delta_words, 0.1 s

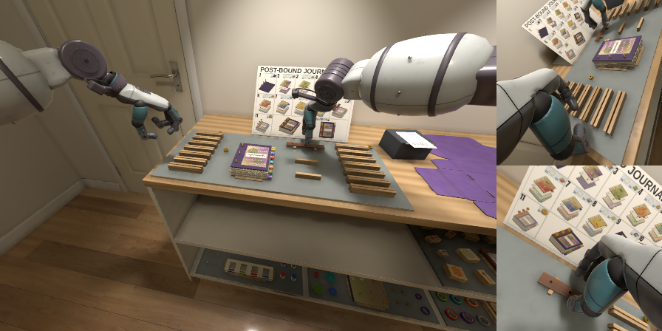R 231 341 645, 0 100 0, 19 0 98, 40, tips 22 27 153, 30 88 154, 6 88 154. L -279 290 536, 0 100 -1, -77 0 -64, 16, tips 24 -33 133, 26 -84 135, 8 -55 93. Base. Camera 412, 0 61 79, 100 0 0

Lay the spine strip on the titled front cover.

R down 3 close 1t500500500i500499500m500499500 L right 0 close 1t500500500i500500500m500500500 B500500500
